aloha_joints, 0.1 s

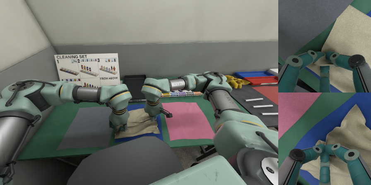R joints 81 42 -85 132 -141 127 134, 364 -195 25, 0 -14 -99, -1 99 -14, 0, tips 0 -6 147, 5 5 146, -4 3 147. L joints 91 9 -96 116 -127 112 40, 363 6 26, 1 14 -99, 87 -48 -6, 1, tips 0 9 145, 6 -4 144, -8 -4 144. Torso joints 265. Base. Head -17 43. Camera 105 -26 506, 70 -22 -68, -30 -96 0
[1.581, 0.164, -1.681, 2.017, -2.221, 1.962, 0.703, 0.01, 0.000, 0.009, 0.145, 0.006, -0.004, 0.144, -0.008, -0.004, 0.144, 1.412, 0.735, -1.486, 2.310, -2.466, 2.214, 2.346, 0.00, 0.000, -0.006, 0.147, 0.005, 0.005, 0.146, -0.004, 0.003, 0.147, 0.265, 0.000, 0.000, 0.000, -0.300, 0.750]

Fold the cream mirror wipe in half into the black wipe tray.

[1.599, 0.164, -1.667, 2.018, -2.202, 1.973, 0.696, 0.00, 0.000, 0.001, 0.140, -0.004, 0.003, 0.138, 0.001, 0.001, 0.138, 1.431, 0.736, -1.475, 2.314, -2.449, 2.228, 2.341, 0.27, 0.000, 0.021, 0.128, -0.026, -0.014, 0.118, 0.027, -0.016, 0.118, 0.265, 0.000, 0.000, 0.000, -0.302, 0.750]
